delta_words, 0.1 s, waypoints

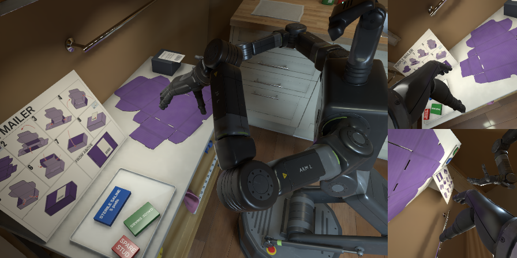R 19 556 935, -100 0 10, -10 5 -99, 96, tips 15 -12 123, 21 106 124, 4 106 125, -13 107 122, -28 104 102. L -18 499 600, 0 100 0, 94 0 -35, 96, tips 15 12 123, 21 -106 124, 4 -106 125, -13 -107 122, -28 -104 102. Base. Camera 1539, 1 70 71, 100 -2 0

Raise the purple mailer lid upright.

R left 13 down 15 away 31 tipnear 14 cw 15 tipright 13t500500500i500500500r500500500 L near 1 tipaway 0 B500501500
